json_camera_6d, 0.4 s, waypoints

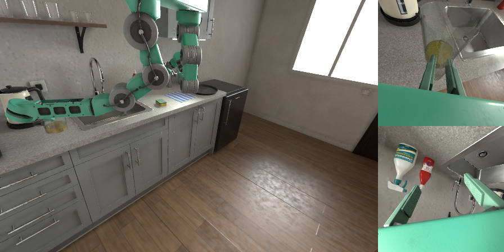R -254 -416 1459, -74 38 55, -4 79 -61, 104. L -725 -32 905, -32 12 94, 93 -11 34, 22. Base. Camera 1506, 7 -87 -49
{"right": {"position": [-0.254, -0.416, 1.459], "rotation": [0.670, 0.475, 0.570, -0.045, 0.793, -0.608], "gripper": 0.104}, "left": {"position": [-0.725, -0.032, 0.905], "rotation": [-0.146, -0.987, 0.073, 0.935, -0.114, 0.336], "gripper": 0.022}, "base": [0.000, 0.000, 0.000]}

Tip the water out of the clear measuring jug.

{"right": {"position": [-0.254, -0.416, 1.459], "rotation": [0.670, 0.475, 0.570, -0.045, 0.793, -0.608], "gripper": 0.104}, "left": {"position": [-0.730, -0.048, 0.915], "rotation": [-0.062, -0.993, 0.101, 0.976, -0.039, 0.216], "gripper": 0.000}, "base": [0.000, 0.000, 0.000]}
